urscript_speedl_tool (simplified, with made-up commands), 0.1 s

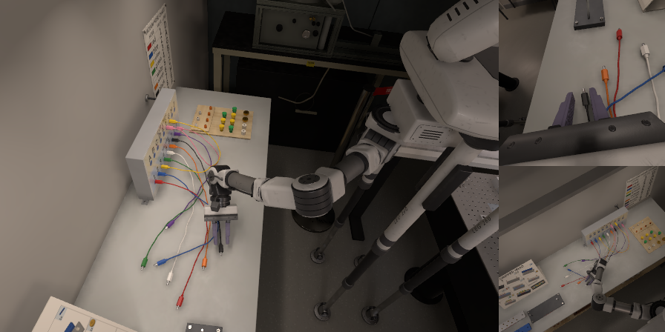R -16 908 477, 8 70 -71, -99 0 -11, 29. Base. Camera 1760, 6 74 67, 100 -9 0

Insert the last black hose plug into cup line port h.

speedl(in_tool([-0.049, 0.007, 0.038, -0.03, 0.00, 0.03]), a=5)
rq_move(189)
set_base([0.000, 0.000, 0.00])
